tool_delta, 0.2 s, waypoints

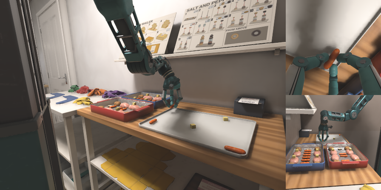R 152 220 798, 3 100 5, -76 -1 65, 18, tips 0 -20 153, 14 8 152, -14 8 152. Base. Camera 270, -1 19 98, 100 5 0

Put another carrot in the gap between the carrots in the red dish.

R499501492500498500485t500509497i498496499m505495497 B500500500
